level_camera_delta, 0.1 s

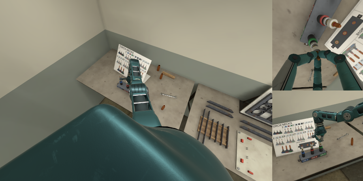R -14 710 510, 16 96 23, 53 -28 80, 5, tips 0 -10 152, 10 5 153, -10 6 152. Base. Camera 867, 0 85 53, 100 0 0

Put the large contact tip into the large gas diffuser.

R501500502501556501495t500508496i488493493m510493494 B500500500
